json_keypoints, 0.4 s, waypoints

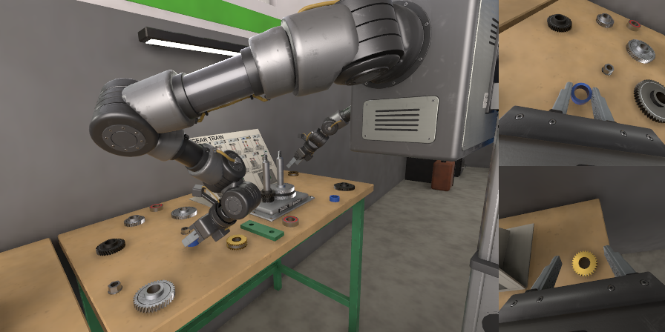R 777 -337 62, 69 15 -71, 22 -98 0, 80. L 450 401 31, 71 34 -62, 43 -90 0, 35. Base. Camera -150 630 358, 79 -57 -22, -60 -80 -6
{"right": {"points": [694.4, -355.3, 147.0, 766.5, -288.3, 62.3, 788.2, -385.5, 62.4]}, "left": {"points": [364.5, 360.5, 104.9, 461.5, 375.9, 30.5, 437.8, 426.0, 30.7]}, "base": [0.0, 0.0, 0.000]}

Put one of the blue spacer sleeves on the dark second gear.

{"right": {"points": [693.5, -354.8, 148.0, 765.7, -287.9, 63.3, 787.4, -385.1, 63.5]}, "left": {"points": [372.6, 358.3, 163.5, 462.9, 388.2, 89.6, 454.6, 406.6, 89.7]}, "base": [0.1, 0.1, 0.000]}
